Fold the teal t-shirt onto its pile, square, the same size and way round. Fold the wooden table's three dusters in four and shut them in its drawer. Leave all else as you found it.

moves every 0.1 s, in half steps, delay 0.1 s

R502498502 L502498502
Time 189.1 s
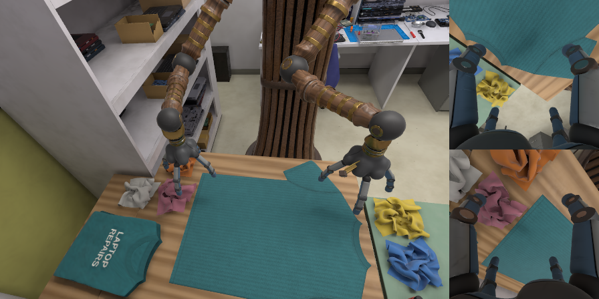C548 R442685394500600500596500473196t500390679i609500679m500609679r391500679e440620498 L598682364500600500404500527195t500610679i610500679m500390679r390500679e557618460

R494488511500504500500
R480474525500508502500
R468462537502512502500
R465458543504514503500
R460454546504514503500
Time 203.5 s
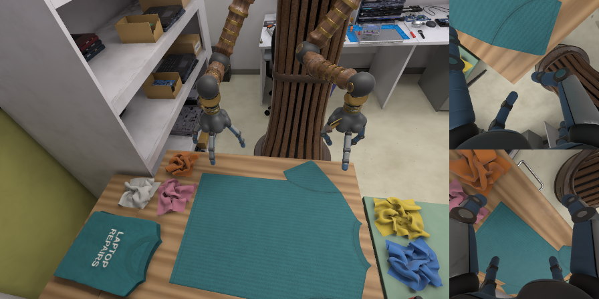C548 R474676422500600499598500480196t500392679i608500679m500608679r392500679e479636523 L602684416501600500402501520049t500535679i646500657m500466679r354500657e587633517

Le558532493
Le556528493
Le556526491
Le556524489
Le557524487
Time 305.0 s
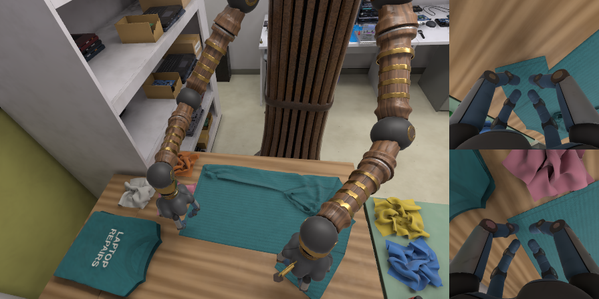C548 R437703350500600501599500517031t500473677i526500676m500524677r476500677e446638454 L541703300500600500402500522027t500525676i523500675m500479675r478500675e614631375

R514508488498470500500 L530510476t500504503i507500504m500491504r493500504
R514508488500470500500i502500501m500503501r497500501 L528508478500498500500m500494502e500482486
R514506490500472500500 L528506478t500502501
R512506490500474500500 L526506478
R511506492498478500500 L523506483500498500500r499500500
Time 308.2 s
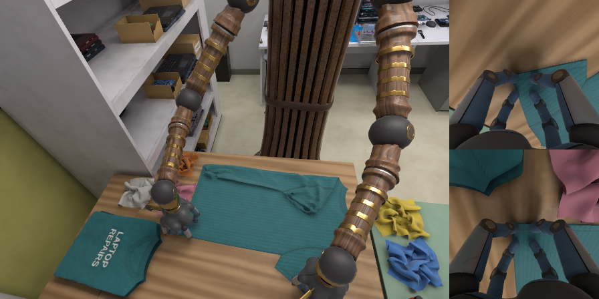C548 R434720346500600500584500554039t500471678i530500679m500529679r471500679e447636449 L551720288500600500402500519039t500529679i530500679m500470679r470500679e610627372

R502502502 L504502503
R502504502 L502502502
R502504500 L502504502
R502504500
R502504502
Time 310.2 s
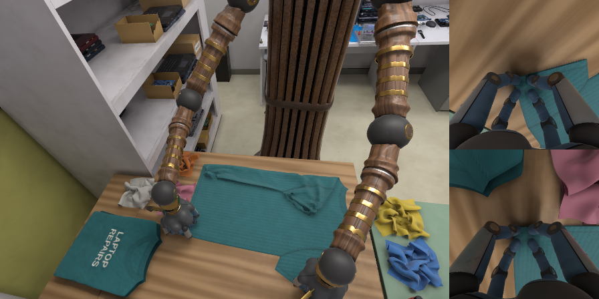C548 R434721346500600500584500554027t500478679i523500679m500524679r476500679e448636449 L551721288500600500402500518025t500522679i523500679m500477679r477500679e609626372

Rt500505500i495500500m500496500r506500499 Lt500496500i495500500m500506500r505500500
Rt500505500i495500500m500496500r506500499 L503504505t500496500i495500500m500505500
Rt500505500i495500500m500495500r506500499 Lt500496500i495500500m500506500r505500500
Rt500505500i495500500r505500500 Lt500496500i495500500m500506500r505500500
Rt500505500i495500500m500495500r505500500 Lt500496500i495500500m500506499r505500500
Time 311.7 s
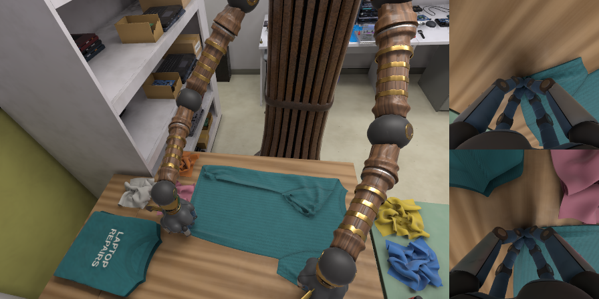C548 R434721346500600500584500554006t500488679i513501680m500514679r487501680e448636449 L551721288500600500402500518005t500512680i513500681m499488681r486500681e609626372

hold
R504506503
hold
hold
L503504505
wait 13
R503502505498500502500 L503492509498500502500
R503496505494500501500 L504478513496500501500
R503490507494500501500 L506468515494500501500
R503488509494500501500m500478486 L505462517494500501500
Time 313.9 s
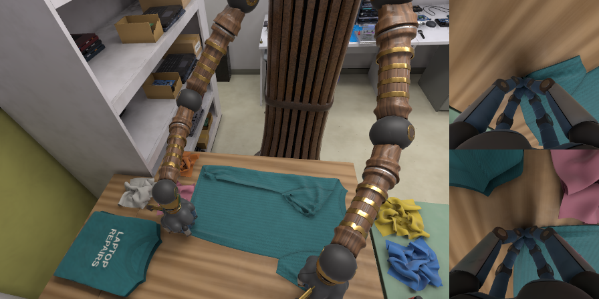C548 R434721346499600498584502554006t500488679i512501680m500514679r487501680e447637451 L551719289499600498402500518005t500512680i513500681m499488681r486500681e613629374

R505486509494500501500 L507462521494500501500
R502484511492500501500 L507462521494500501500
R502484511491500503500 L506462525494500501500
R502486511493500503500 L507458530494502501500
R504484513492500501500 L508460536494500501500e529518519
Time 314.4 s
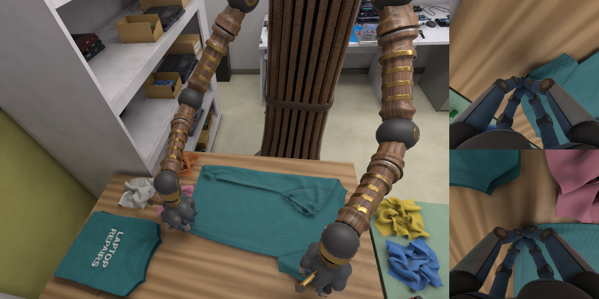C548 R435717348498600491584507553006t500488679i512501680m500514679r487501680e447641458 L552708294498600491402500518005t500512680i513500681m499488681r486500681e623637380

R504482515492500501500 L510460536492500501500
R504484515491500503500 L510462538491500503500
R506486515491500503500 L509464542493500503500
R505486517491500503500 L511466542494500501500
R505488517492500501500 L511470542492500501500
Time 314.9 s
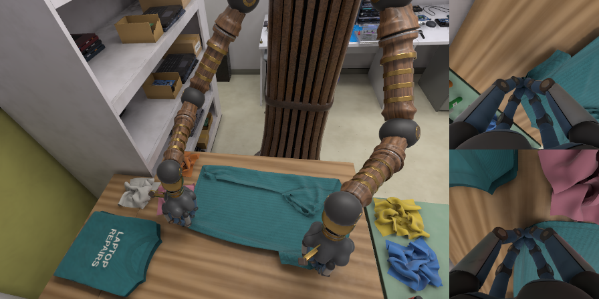C548 R436713351496598483584512553006t500488679i512501680m500514679r487501680e448645467 L555697304496598483402499519005t500512680i513500681m499488681r486500681e632645389

R503490517492500501500 L509474544492500501500e516520529
R505492517491500503500 L509476544494500501500
R505490517491500503500 L511478544494500501500
R505492517491500503500 L511480546494500501500
R503492519494500501500 L511482546494500501500
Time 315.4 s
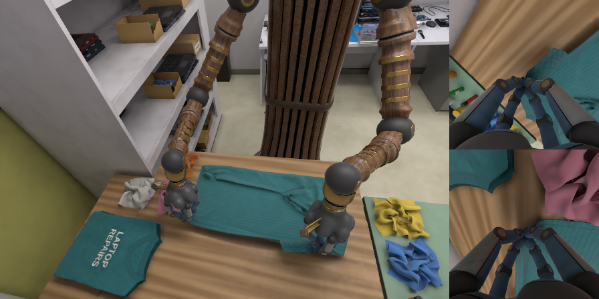C548 R437710355494597475584518551006t500489679i512501680m500514679r487501680e452651476 L557690315494597475402499519005t500512680i513500681m499488681r486500681e636652399

R505494519494500501500 L509484542494500501500e507518534
R503496517493500503500 L510488540494500499500r527500483e507516532
R506496515494500501500 L510490540494500499500e502518535
R504496515494500501500 L508492538494500501500e501518535
R504498513r525499484 L507492532e499514530
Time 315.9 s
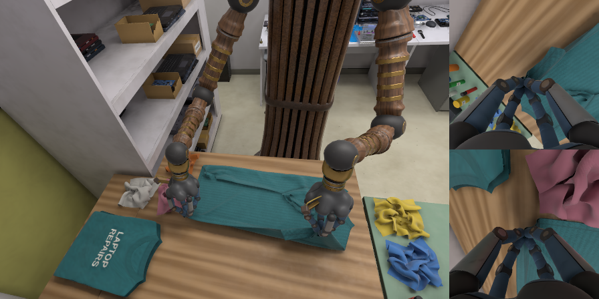C548 R437709359493595468584523550006t500489679i512501680m500514679r487501680e457655484 L560686327493595469402499519005t500512680i513500681m499488681r486500681e638659412

R503498509498500502500 L505496519498500500500
hold
hold
L504498501
hold
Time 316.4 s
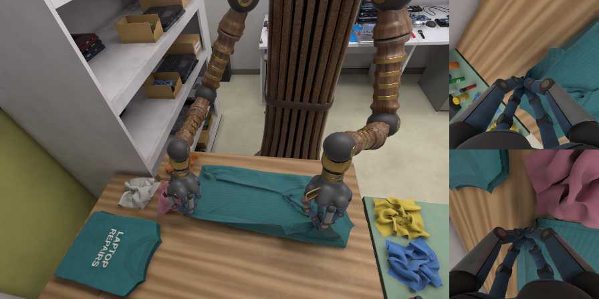C548 R438709361492594466583525550006t500489679i512501680m500514679r487501680e459657487 L560685331492594466402499519005t500512680i513500681m499488681r486500681e638661417

hold
hold
hold
hold
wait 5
Le492502499
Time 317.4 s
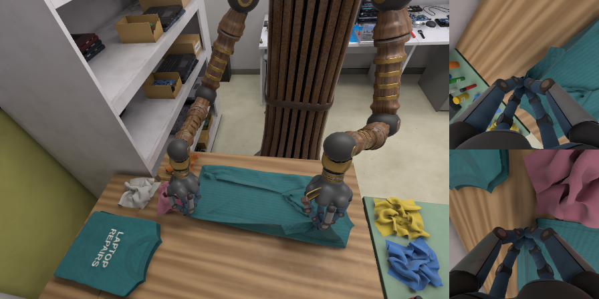C548 R438709360492594466583525550006t500489679i512501680m500514679r487501680e459657487 L561685331493594467402499519005t500512680i513500681m499488681r486500681e638661417

Le480506509
Le473508516
Le471508518
Le473508516
Le475506514
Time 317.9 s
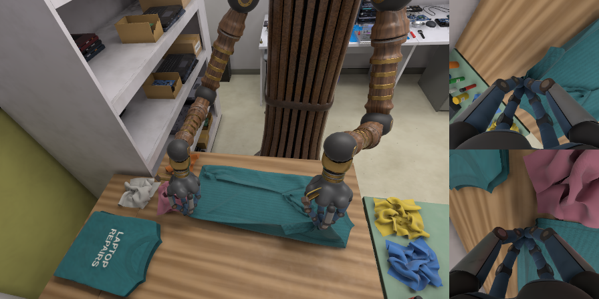C548 R438709360492594466583525550006t500489679i512501680m500514679r487501680e459657487 L561685331492594467402499519005t500512680i513500681m499488681r486500681e633663421

Le476506512
Le478506511
Le480504509
Le480502509
Le480502509
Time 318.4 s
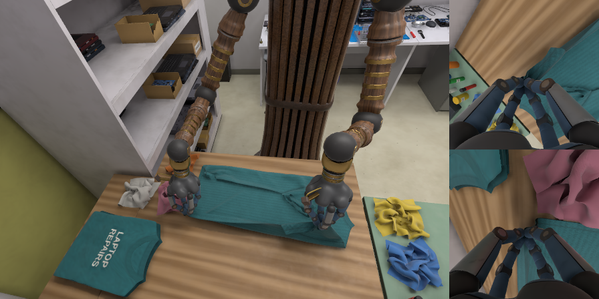C548 R438709360492594466583525550006t500489679i512501680m500514679r487501680e459657487 L561685331492594467402499519005t500512680i513500681m499488681r486500681e627665425

Le483502507
Le483502507
hold
Le485502506
L502500502
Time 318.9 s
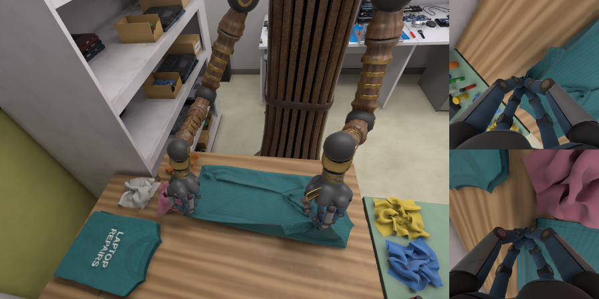C548 R438709361492594466583525550006t500489679i512501680m500514679r487501680e459657487 L561685331492594467402499519005t500512680i513500681m499488681r486500681e622666428

R503498505496500499500 L504500515496500499500e490506523
R503498509492500501500 L508500526492500501500
R504498513491500503500 L508504536489500502500
R504498513489500502500 L510504538489500502500
R504500511489500502500 L510508540489500502500
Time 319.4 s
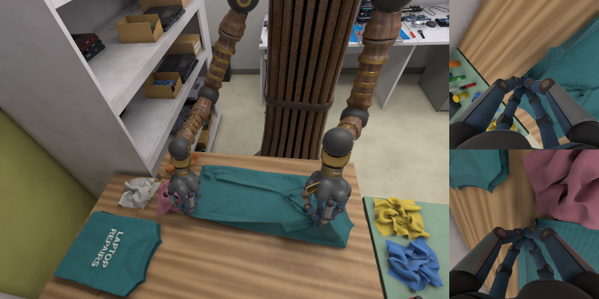C548 R438709362492592462583527548006t500489679i512501680m500514679r487501680e463659490 L562685335492592462402499519005t500512680i513500681m499488681r486500681e620668438

R504502513489500504500 L510512540488500502500
R504502513487500504500 L512514540488500502500
R506502515488500502500 L511514542486500502500
R506504515488500502500 L511516542486498502500
R504504513485500504500 L509520542486498502500
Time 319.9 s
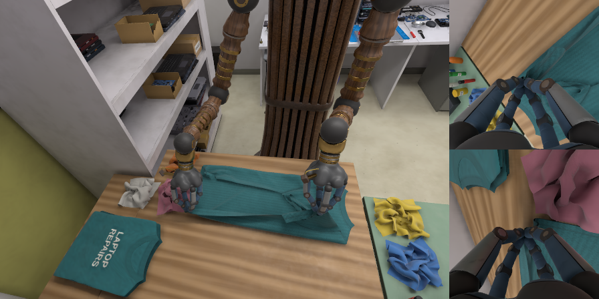C548 R438709365490587452582535545006t500489679i512501680m500514679r487501680e476665497 L564688346489587452402499520005t500512680i513500681m499488681r486500681e620671461

R502502512485500504500e545512523 L508524538485500504500
R504502511487500504500e524506528 L508526536487500504500
R503502509489500504500e488496537 L509528534488500502500e515488571
R503502507489500504500e433478554 L507528532488500502500e527486561
R502506512488500502500e402462565 L507528532488500502500e531484558
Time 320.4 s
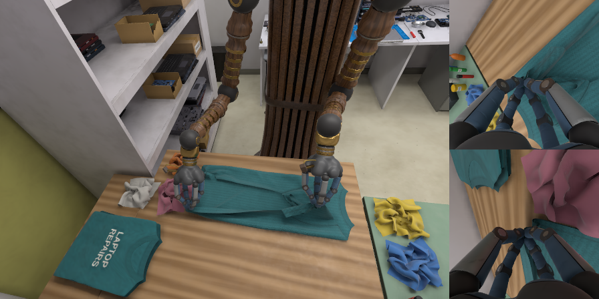C548 R439710367487580441581543540006t500489679i512501680m500514679r487501680e485667505 L566695356487580442402498519005t500512680i513500681m499488681r486500681e622668485

R504508515488500500500e420464558 L508530536488500502500e535484556
R506508513488500500500e444472546 L510532536486500502500e540482555
R506506511486500502500e455474539 L511532534486500502500e532480554
R505506509488498502500e458474536 L509530532487500504500
R503506509489498502500e463476527 L507526530489500504500
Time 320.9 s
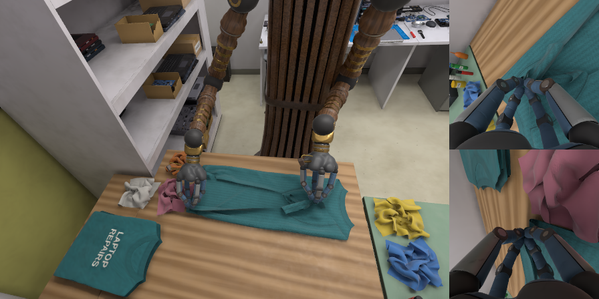C548 R439712369485572432580549534006t500489679i512501680m500514679r487501680e466659520 L568703364485572432402499520005t500512680i513500681m499488681r486500681e632663501

R503506509489500502500e470478524 L508524528489500502500
R503506507489500502500e474482520 L506522525489500502500
R503504505492498501500e479486515 L507518521492500501500e517488523
R503502505 L506510511e515494508
R504500503498500500500 L503504505e506498501
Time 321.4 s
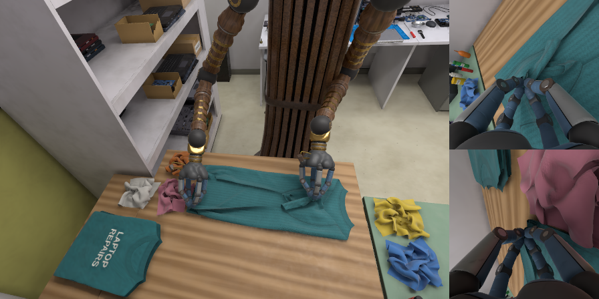C548 R440714371484565426579554530006t500489679i512501680m500514679r487501680e459654526 L569709371484565426402498520005t500512680i513500681m499488681r486500681e636658511

hold
R502498500
hold
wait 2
L504500499
hold
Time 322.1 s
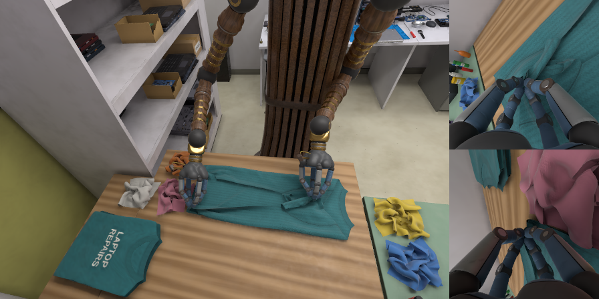C548 R440714371484564425579554530006t500489679i512501680m500514679r487501680e459654526 L569710371484565426402499520005t500512680i513500681m499488681r486500681e637658512

hold
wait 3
R503498507e487492506 L503500505
R506498515e480486511 L503502507
R507498519e479482515 L503504509
R507498519e477482515 L504506511
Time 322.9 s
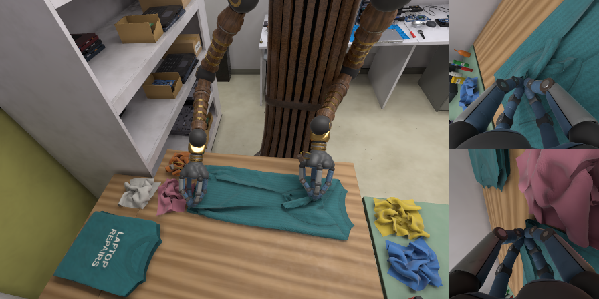C548 R440715372484564425579554530006t500489679i512501680m500514679r487501680e457652528 L570710372484565426402499520005t500512680i513500681m499488681r486500681e637658512

R507500517e480484513 L505504509
R506500515e484486510 L503504507
Re489490506
hold
hold
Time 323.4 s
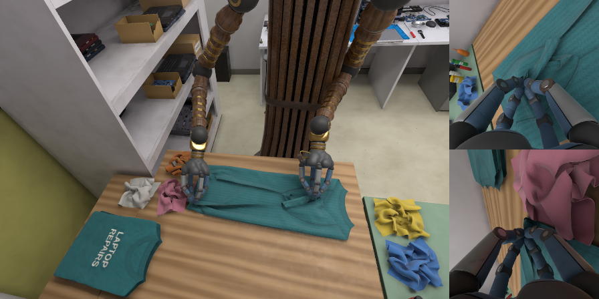C548 R441715376484564425579554529006t500489679i512501680m500514679r487501680e453648531 L570712374484565426402498520005t500512680i513500681m499488681r486500681e637657513

hold
hold
R502494502e492494501 L504496503
R502492502t500510493i483499488m500484489r518499488e484490499 L504494503t500487491i479500486m501520486r520500487
R502492500t500496497i500499495m500500496r501499495e480488497 L502494500t500502496i498500494m501502494r502500494
R502492500t500484500i515499499m500513500r486499499e480488497 L502494500t500515499i514500498m501486498r487500498
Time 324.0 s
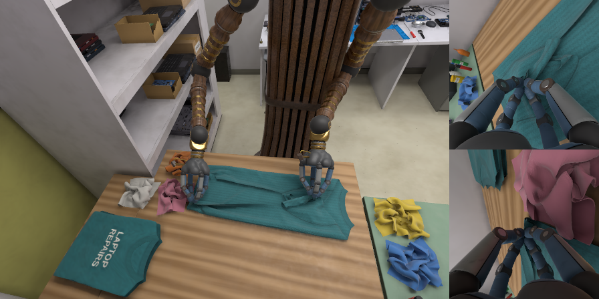C548 R442714376484564425579554530006t500489679i512501679m500514679r487501680e451647531 L570711374484565426402499520005t500512680i513500681m499488681r486500681e637657514

R502492500t500482501i518499500m500516501r483499500e482486497 L502494500t500517500i517500499m501482499r484500499
R504492501t500486502i517499502m500516503r483499502e482486497 L502494502t500515501i517500501m501482501r484499501
R502492502i508500501m500508501r492499501e480486497 L502492502t500506500i508500501m500491501r492500501
R502492502t500499500i502500501m500502501e480488497 Lt500501500m500498501r498500501
R502492500e480488497 L502494500
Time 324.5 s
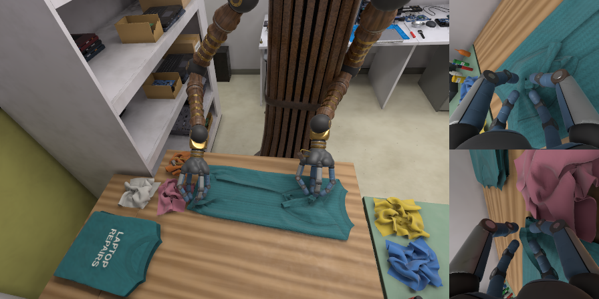C548 R441713376484564425579554530041t500470679i530500678m500530679r470500679e446644530 L570710374484565426402499520041t500530679i530500679m500470679r470500678e637657514

R502494500m500499500e481486495 L502492500m500501500
R502492502e483484495 L502492500
R505490505502500500500e476480496 L503492505
R508484528508500499500e448454498 L508486528508500499500
R511474546517500497500e433434501 L513478547516500499500
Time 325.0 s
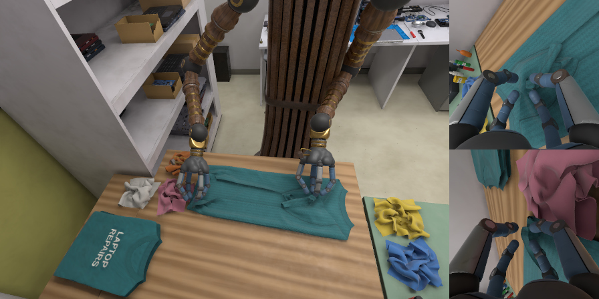C548 R442711377484565426579554530041t500470679i530500679m500530679r470500679e440640529 L570708374484565426402499520040t500530679i530500679m500470679r470500679e638656514

R509462542519500497500 L510466538519498497500
R510456526517500497500 L505458521517498497500
R514452514517500497500 L503454509515500496500
R516448511517500497500 L503450505515500496500
R519446507517500497500 L504446503514500498500
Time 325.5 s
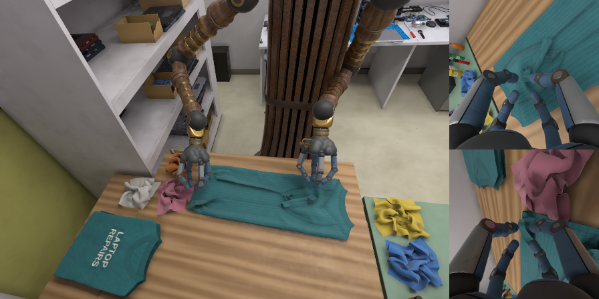C548 R444702386486576436581546537041t500470679i530500679m500530679r470500679e426625528 L572699382486576436402498519040t500530679i530500679m500470679r470500679e637656515

R521444505515500496500e469466469 L503444505514500498500
R522444503514500498500e473472469 L504446503515500496500
R522448503514498498500 L502448502514500498500
R520454499512498498500 L502452500512500498500
R519460497509500497500 L504460501511500498500
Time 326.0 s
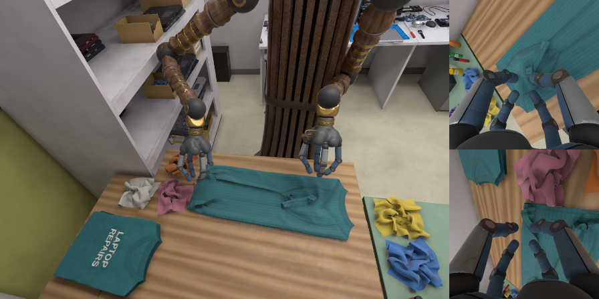C548 R449687388488584447582538543041t500470679i530500679m500530679r470500679e417615519 L572685384488584447402498519040t500530679i530500679m500470679r470500679e632662504

R512476498504500499500 L502476500
R506490501502500500500
hold
hold
R502500500 L502498500
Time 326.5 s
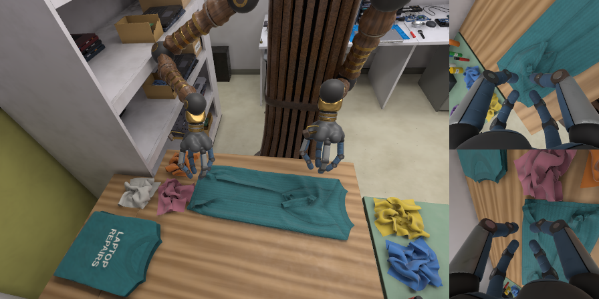C548 R452682387489587451582536545041t500470679i530500679m500530679r470500679e415612515 L572679384489586451402498519040t500530679i530500679m500470679r470500679e630664498

Le511504484
Le520506479
hold
hold
hold
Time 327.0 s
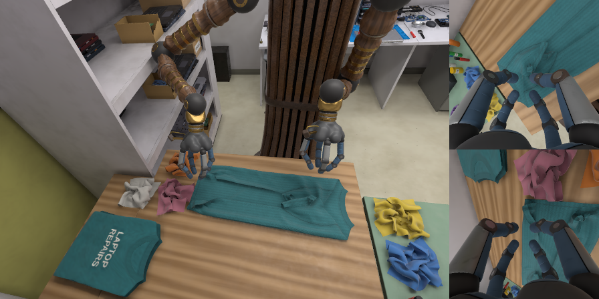C548 R452682387489587451582536545041t500470679i530500679m500530679r470500679e415612515 L572679384489586451402498519040t500530679i530500679m500470679r470500679e632665496

hold
B499503500
B494513500
B487528500
B482540500
B479545500
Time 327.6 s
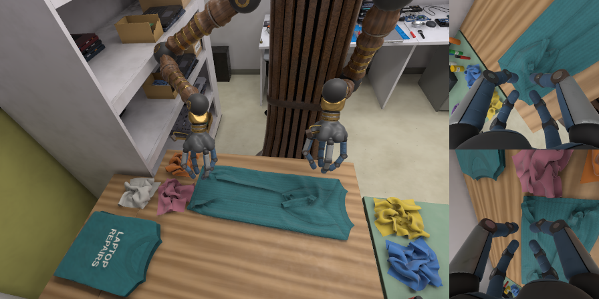C548 R457683387490587451582535545041t500470679i530500679m500530679r470500679e421612515 L577679384490586451402499519040t500530679i530500679m500470679r470500679e639665497

B480544500
B483537499
B489523499
B496508500
hold
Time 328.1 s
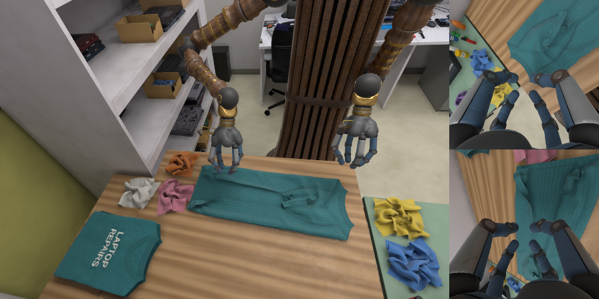C548 R482682390488586451582536544041t500470679i530500679m500530679r470500679e444613518 L603679387488586451402498519040t500530679i530500679m500470679r470500679e662665499

hold
hold
hold
hold
hold
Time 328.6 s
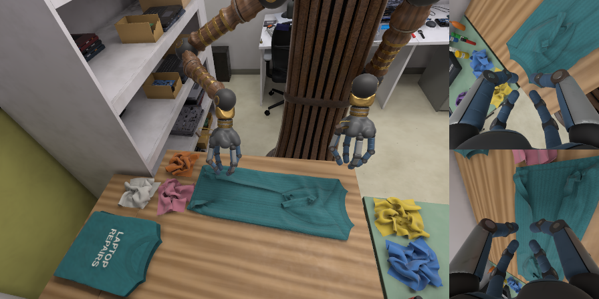C548 R480683390489587451582535545041t500470679i530500679m500530679r470500679e444612518 L601679387489586451402499519040t500530679i530500679m500470679r470500679e661665499

hold
hold
hold
hold
Re517526509
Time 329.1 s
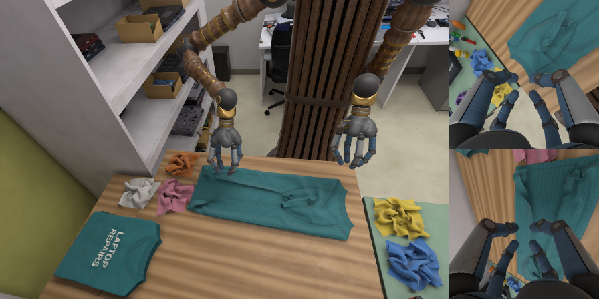C548 R481683390489587451582536545041t500470679i530500679m500530679r470500679e444612518 L601679387489586451402498519040t500530679i530500679m500470679r470500679e662665499

Re534550518
Re540556519
Re540554515
Re542554513
Re545554511
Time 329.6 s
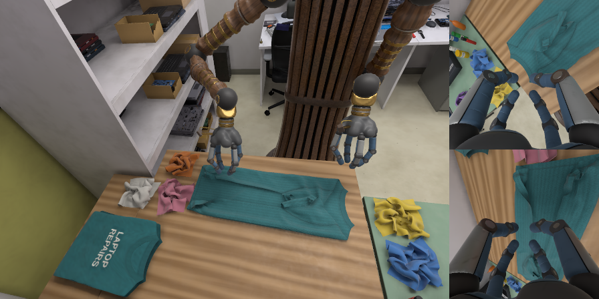C548 R481682390489587451582535545041t500470679i530500679m500530679r470500679e452624522 L602679387489586451402498519040t500530679i530500679m500470679r470500679e662665499

Re545552509
Re547550508
Re550550506
Re552548504
Re553546500
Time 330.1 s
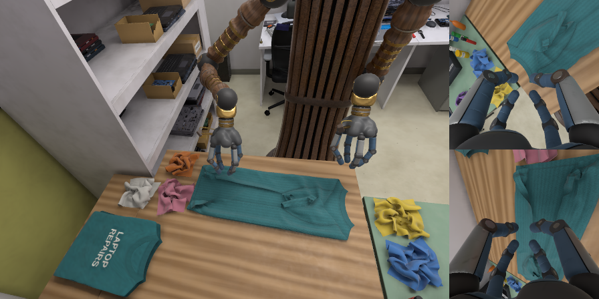C548 R481682390489587451582535545041t500470679i530500679m500530679r470500679e465638525 L602679387489586451402498519040t500530679i530500679m500470679r470500679e662665499

Re553544498
Re555544497
Re554540494
Re537526496
hold
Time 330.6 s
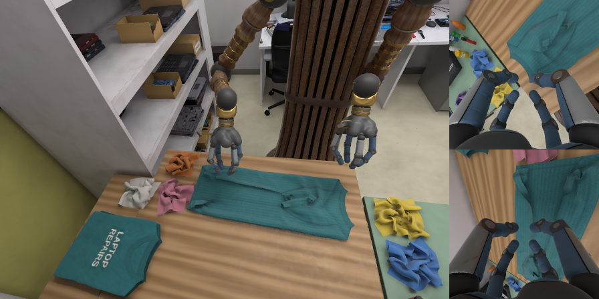C548 R481682390489586451582536545041t500470679i530500679m500530679r470500679e480650524 L602679387489586451402498519040t500530679i530500679m500470679r470500679e662665499

hold
hold
B501498494
B503493481
B506487465
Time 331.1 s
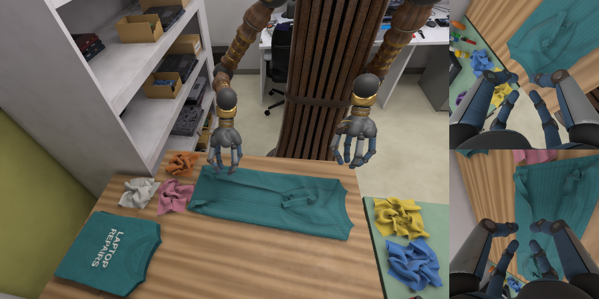C548 R480682391489587451582536544041t500470679i530500679m500530679r470500679e481651525 L601679387488586451402498520040t500530679i530500679m500470679r470500679e661665499

B509482452
B510478441
B511475435
B511475433
B510476437
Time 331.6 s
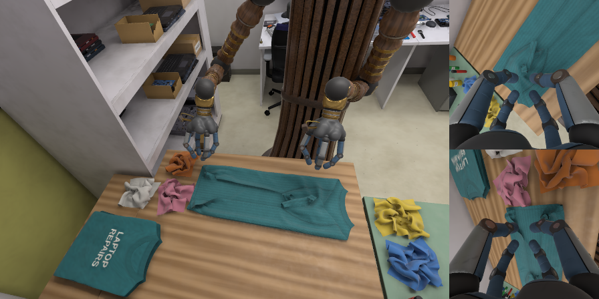C548 R449683416479587454589536528041t500470679i530500679m500530679r470500679e477651547 L567680389479586454408498538040t500530679i530500679m500470679r470500679e648665487

B509479444
B507484455
B505490469
B502495486
hold
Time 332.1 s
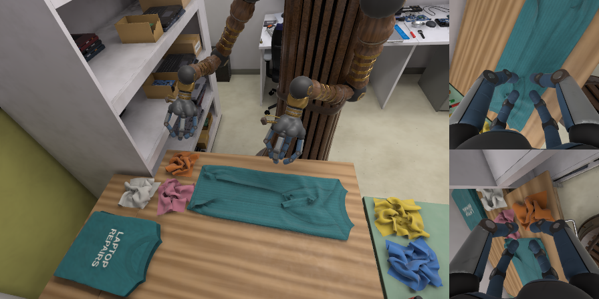C548 R424683448471586459593535510041t500470679i530500679m500530679r470500679e477651571 L535679398471586459417499555040t500530679i530500679m500470679r470500679e634665479

hold
hold
hold
R500500502
hold
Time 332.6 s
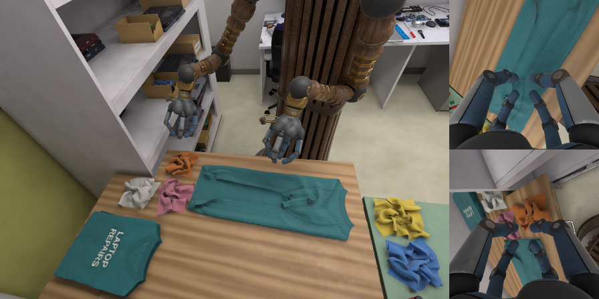C548 R425682448471587459593536509041t500470679i530500679m500530679r470500679e477651571 L535679398471586459417498556040t500530679i530500679m500470679r470500679e633665478

hold
hold
R511500494502502498500t500496500i505500500m500505500r496500500e489498494 L489500478502500498500t500504500i504500500m500495500r496500500
R518502489505504497500t500495500e478494486 L475500455505500497500t500505500i505500500r495500500
R521502485505506495500t500496500e473494481 L465500444507500495500i504500500
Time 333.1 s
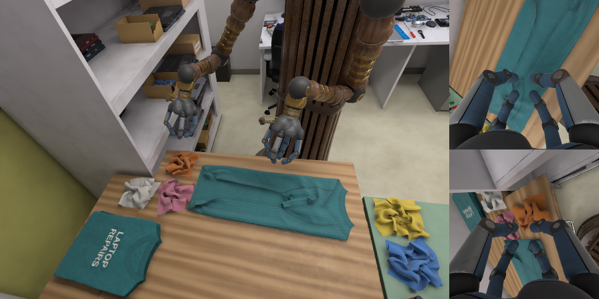C548 R425683448471587460593535509042t500469679i531500679m500530679r469500679e476651571 L533679397471587459417498556041t500531679i531500679m500470679r470500679e631666476

R521502483507506493500e474496475 L461500441509498495500
R525504482507506493500e483502469 L457502440509498495500
R529504482507508493500 L455502440509500495500
R529504482507508493500 L451504441509500495500
R529506480507508493500 L448504445509500495500
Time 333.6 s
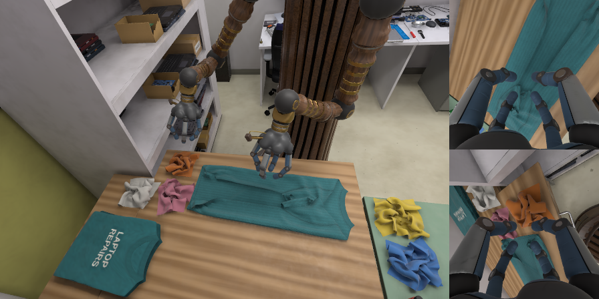C548 R431684443475591467596529505050t500465679i535500679m500534679r466500679e471651564 L521681381476591466416499555049t500535679i535500679m500466679r465500679e612671454

R528510480508508491500 L443506448509500495500
R528510480509508491500 L441508454509500495500
R530510478509508491500 L441508464511498494500
R530510478508510491500e504516450 L441508474511498494500
R530510478508510491500e506514450 L440510482511500496500
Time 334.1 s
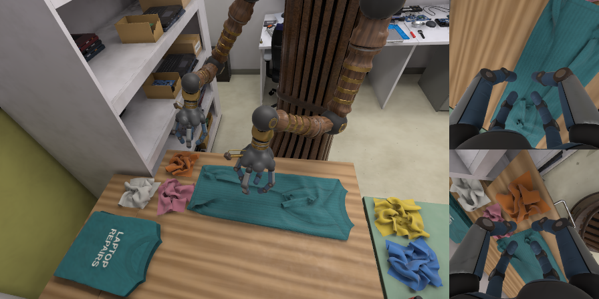C548 R438687438480595476598520499050t500465679i535500679m500534679r466500679e469654552 L505683368483595474416499554050t500535679i535500679m500466679r465500679e596668430

R529510480509508493500e502510452 L437512488511500496500
R529512480509508493500 L435514491511500496500
R528516478509510491500 L432518495509500495500
R526516480508510491500 L428520496509500495500
R526516480508508491500 L425522500511500496500
